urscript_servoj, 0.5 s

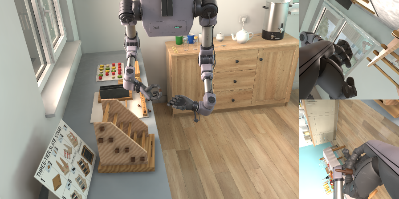R joints -45 4 122 84 -63 47, 179 -41 279, 3 96 29, 59 22 -78, 4, tips 15 32 108, 22 57 109, 5 44 67, -12 42 59, -27 39 54. L joints -18 2 82 106 -95 143, 247 7 219, 61 -72 33, 76 64 0, 11, tips 15 -28 108, 22 -65 110, 5 -43 74, -11 -40 66, -27 -38 59. Torso joints 678. Base. Camera 1667 39 1083, -86 -9 -50, -7 100 -6
servoj([-0.7839, 0.0665, 2.1266, 1.4645, -1.0988, 0.8266]) # right
rq_move(245) # right
set_thumb([0.015, 0.032, 0.108]) # right
set_index([0.022, 0.057, 0.109]) # right
set_middle([0.005, 0.044, 0.067]) # right
set_ring([-0.012, 0.042, 0.059]) # right
set_little([-0.027, 0.039, 0.054]) # right
servoj([-0.3084, 0.0272, 1.4362, 1.8532, -1.6652, 2.4998]) # left
rq_move(227) # left
set_thumb([0.015, -0.028, 0.108]) # left
set_index([0.022, -0.065, 0.110]) # left
set_middle([0.005, -0.043, 0.074]) # left
set_ring([-0.011, -0.040, 0.066]) # left
set_little([-0.027, -0.038, 0.059]) # left
set_torso([0.678])
set_base([0.000, 0.000, 0.0000])

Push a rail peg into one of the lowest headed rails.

servoj([-0.7919, 0.0771, 2.1195, 1.5698, -1.0118, 1.1279]) # right
rq_move(255) # right
set_thumb([0.016, 0.034, 0.107]) # right
set_index([0.022, 0.055, 0.108]) # right
set_little([-0.028, 0.039, 0.054]) # right
set_thumb([0.015, -0.028, 0.109]) # left
set_base([0.000, 0.000, -0.0001])
